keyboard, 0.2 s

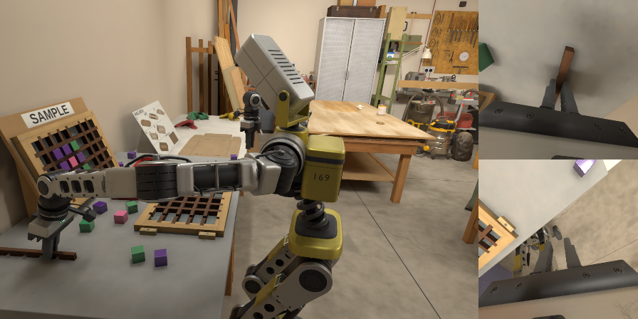R 62 405 1281, 1 100 -1, 48 0 88, 23. L -482 517 649, -26 97 2, -6 0 -100, 11. Base. Camera 536, 1 35 94, 100 -3 0

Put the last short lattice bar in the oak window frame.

L> d2 r22 w2 q1 x11
